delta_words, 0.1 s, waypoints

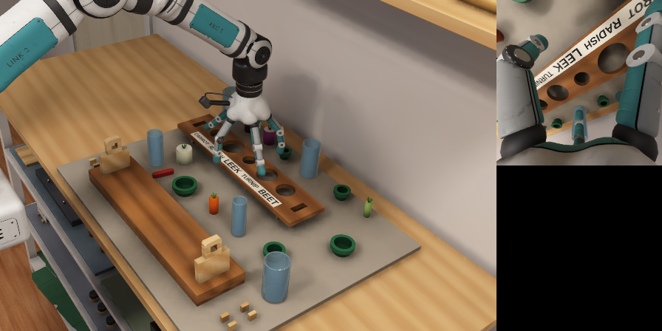R 26 793 1195, -1 100 0, 81 0 58, 144, tips 0 -80 147, 111 -36 131, 47 65 146, -47 65 146, -111 -36 131. Base. Camera 1729, 2 58 82, 100 -4 0

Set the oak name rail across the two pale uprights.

R right 3 down 16 away 1 tipright 1 close 1t500500500i503499497m500500500r500501500l497499497 B500500500
